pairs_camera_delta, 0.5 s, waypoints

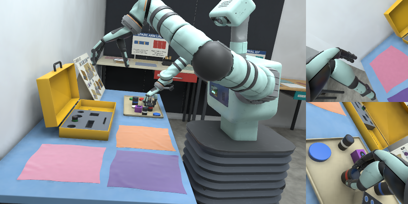R -18 23 1553, -11 96 27, -88 3 -46, 27, tips 13 17 104, 18 57 105, 3 57 105. L -130 -121 791, -10 96 28, 98 5 19, 81, tips 13 10 103, 18 -89 104, 3 -90 105. Base. Camera 488, 11 -96 -28

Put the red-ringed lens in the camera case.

R: position x=+4 y=-38 z=-11 grip=-15 thumb thumb_x=+1 thumb_y=+15 thumb_z=-3 index index_x=-1 index_y=-9 index_z=-3 middle middle_x=+0 middle_y=-6 middle_z=-2 | L: position x=+0 y=+0 z=-1 rotation rx=+0.0 ry=+0.0 rz=+0.1 | base forward=+1 left=+1 turn_left=+0.0
